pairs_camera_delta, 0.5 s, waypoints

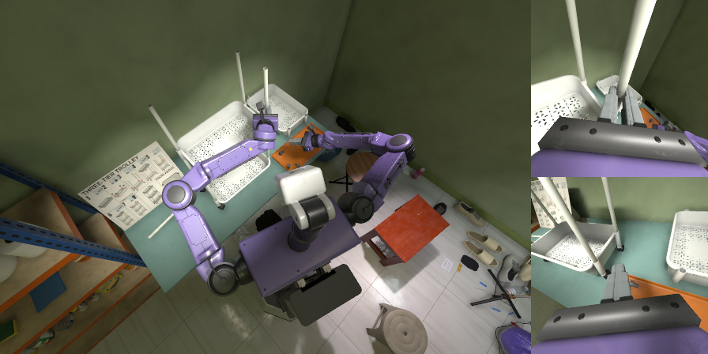R 140 -187 1269, -84 -4 54, 31 -86 41, 0. L 4 -275 970, 4 -70 71, 100 2 -4, 13. Base. Camera 1259, -2 -44 -90

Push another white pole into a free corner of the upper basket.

R: position x=+0 y=+0 z=+0 | L: position x=+0 y=+10 z=+26 rotation rx=-0.1 ry=+0.0 rz=+0.0 grip=-13 | base forward=+0 left=+0 turn_left=+0.0
